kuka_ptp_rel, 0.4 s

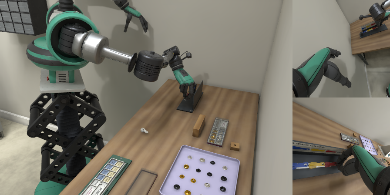R joints 78 37 -85 91 45 -107 126, 540 -223 60, 0 0 -100, 26 -97 0, 5, tips 15 36 123, 24 52 125, 6 60 126, -10 43 56, -22 42 51. L joints 1 117 24 132 100 -52 36, 421 201 306, 0 1 -100, -94 34 0, 96, tips 15 12 123, 21 -106 124, 4 -106 125, -13 -107 122, -28 -104 102. Torso joints 243. Base. Camera -6 -1142 597, 30 83 -46, 94 -35 -1

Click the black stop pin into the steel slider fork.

R: PTP_REL {A1 0.00, A2 0.04, A3 0.00, A4 0.06, A5 0.00, A6 0.00, A7 0.02}
R: GRIP(11.5)
R: SET_thumb({thumb_x -1.0, thumb_y -4.1, thumb_z 0.4})
R: SET_index({index_x 0.5, index_y 4.6, index_z -0.5})
R: SET_middle({middle_x -0.1, middle_y 5.0, middle_z 0.5})
